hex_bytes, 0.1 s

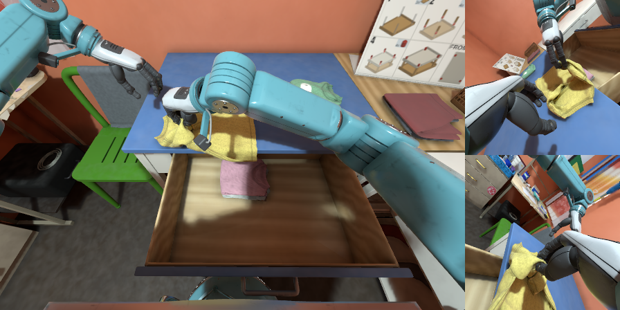R -123 309 321, -12 95 30, -86 -24 44, 0, tips 14 45 122, 23 56 125, 4 55 124. L -248 293 424, 14 99 1, -99 14 -6, 42, tips 15 -18 124, 22 -76 125, 4 -76 126. Base. Head 0 55. Camera 1180, 0 82 57, 100 0 0

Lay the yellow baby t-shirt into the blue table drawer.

7A08318418007DB7C4FFF8008008008008008008008008008008008008008008008E6800800800800800800800800800800800800800800
